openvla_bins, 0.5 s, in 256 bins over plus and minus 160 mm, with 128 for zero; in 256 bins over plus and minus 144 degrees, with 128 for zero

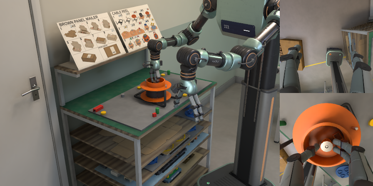R 100 -76 1966, 4 92 40, -31 -37 88, 34, tips 0 -26 145, 12 25 146, -12 25 146. L 195 76 1275, 4 92 40, -53 -32 79, 126, tips 0 75 145, 12 -74 147, -12 -74 147. Base. Camera 853, -4 -92 -40

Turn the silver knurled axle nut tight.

128 127 129 126 79 107 69 128 128 128 128 128 128 128 128 128 128 128 128 128 128 128 255 128 128 128 128 128 128 128 128 128 128 128 128
